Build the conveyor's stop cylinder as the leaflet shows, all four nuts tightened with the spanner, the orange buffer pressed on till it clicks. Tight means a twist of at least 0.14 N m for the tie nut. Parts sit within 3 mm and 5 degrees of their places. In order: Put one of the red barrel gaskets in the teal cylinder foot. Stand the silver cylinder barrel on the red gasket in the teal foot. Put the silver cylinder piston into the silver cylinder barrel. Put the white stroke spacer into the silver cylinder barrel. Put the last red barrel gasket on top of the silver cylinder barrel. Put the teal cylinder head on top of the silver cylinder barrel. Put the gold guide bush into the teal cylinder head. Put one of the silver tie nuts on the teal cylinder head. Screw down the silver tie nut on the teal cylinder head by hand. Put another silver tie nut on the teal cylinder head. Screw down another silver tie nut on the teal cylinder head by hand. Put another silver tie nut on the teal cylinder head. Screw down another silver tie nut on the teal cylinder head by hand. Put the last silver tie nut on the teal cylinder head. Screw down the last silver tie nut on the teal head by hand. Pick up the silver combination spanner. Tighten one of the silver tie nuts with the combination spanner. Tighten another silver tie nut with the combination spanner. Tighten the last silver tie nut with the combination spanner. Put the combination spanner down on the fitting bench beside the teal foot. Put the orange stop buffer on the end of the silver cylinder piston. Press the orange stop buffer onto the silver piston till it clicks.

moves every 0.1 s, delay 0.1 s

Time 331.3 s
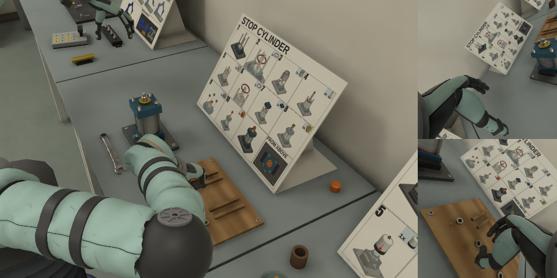C540 R489667398500600500577500564012t514522591i514557591m505536562e488598314 L434620508500600500401500487074t512504605i520418605m506417605e337578511

R499511499
R500510499
R499507499500500501500
R499503499
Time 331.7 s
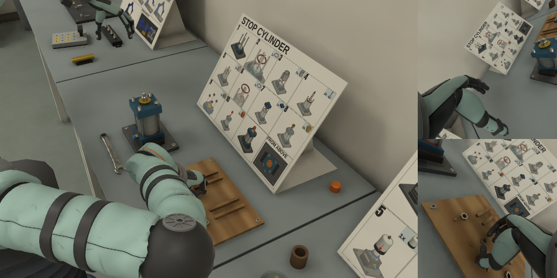C540 R489672398500600500577500564012t514522591i514557591m505536562e488601314 L434620508500600500401500487074t512504605i520418605m506417605e337578511

hold
hold
Rt500505500i500496501
hold
Ri500495500
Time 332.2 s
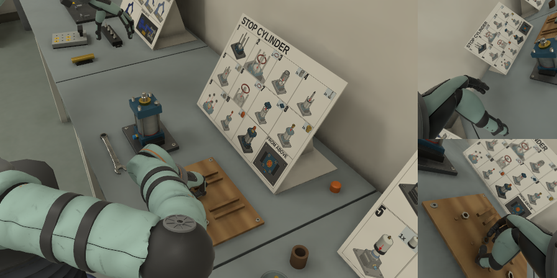C540 R489672398500600500577500564007t514525591i515554592m505536562e488601314 L434620508500600500401500487074t512504605i520418605m506417605e337578511

Ri501495500
Ri501495500
Rt500501500i500495500
Rt500498500i499500500
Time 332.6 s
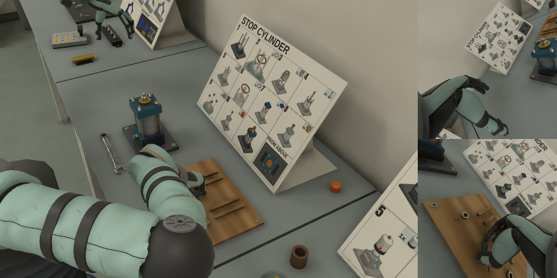C540 R489672397500600500577500564004t514526591i515550592m505536562e488601314 L434620508500600500401500487074t512504605i520418605m506417605e337578511

Rt501500499i500500499m500500499
Rm500500498
Rt500502499i500498499
R499499500m500500498
